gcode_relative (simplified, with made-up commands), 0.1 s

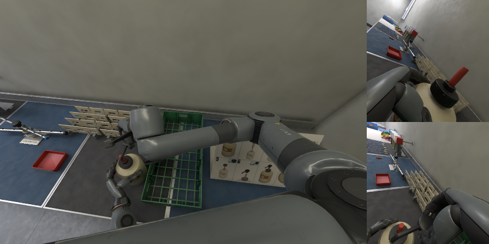R 401 145 1120, -11 25 -96, 91 41 0, 30, tips 17 24 123, 26 70 125, 6 70 124, -13 42 56. L 369 204 953, 87 -40 -28, -42 -91 -3, 96, tips 17 20 118, 28 -98 125, 6 -104 124, -17 -100 121. Base. Head -10 53. Camera 123 -13 1562, 59 -11 -80, -17 -98 0

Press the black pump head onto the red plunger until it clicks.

T1 G91 G1 X-7.6 Y12.8 Z-10.3 A0.0 B0.0 C0.0 S15.1
T2 G91 G1 X0.0 Y0.0 Z0.0 A0.0 B0.0 C0.0 S90.3
